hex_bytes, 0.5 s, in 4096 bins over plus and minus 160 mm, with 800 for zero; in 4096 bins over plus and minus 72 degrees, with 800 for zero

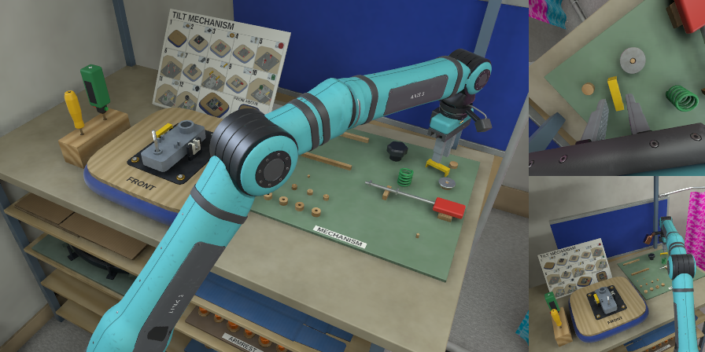R 433 676 922, 0 100 0, -75 0 -66, 28. Base. Camera 739, -1 63 78, 100 1 0

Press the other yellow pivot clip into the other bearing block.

7F97FA83F800800800BF6800800800
